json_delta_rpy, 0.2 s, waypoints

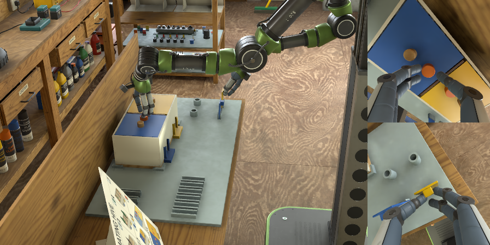R 431 -117 81, 48 -5 -88, -38 -91 -15, 6, tips 0 -12 144, 12 16 147, -12 6 143. L 704 259 176, 1 1 -100, 64 -77 0, 29, tips 0 24 144, 12 -22 146, -12 -22 146. Base. Camera 235 1908 1089, 17 -85 -49, -99 -17 -4

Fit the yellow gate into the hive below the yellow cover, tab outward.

{"right": {"position": {"x": 0.8, "y": 3.0, "z": 17.4}, "rotation": {"roll": 0.0, "pitch": 0.0, "yaw": 0.1}, "grip": 0.00, "thumb": {"thumb_x": 0.0, "thumb_y": 10.6, "thumb_z": -5.0}, "index": {"index_x": 0.0, "index_y": -15.0, "index_z": -5.0}, "middle": {"middle_x": 0.0, "middle_y": -1.7, "middle_z": -0.7}}, "left": {"position": {"x": -0.2, "y": 0.1, "z": 22.0}, "rotation": {"roll": 0.0, "pitch": 0.1, "yaw": 0.0}, "grip": 0.26, "thumb": {"thumb_x": 0.0, "thumb_y": 2.0, "thumb_z": 1.0}, "index": {"index_x": 0.0, "index_y": -1.7, "index_z": 1.0}, "middle": {"middle_x": 0.0, "middle_y": -2.5, "middle_z": 1.0}}, "base": {"forward": 0.0, "left": -0.2, "turn_left": 0.0}}
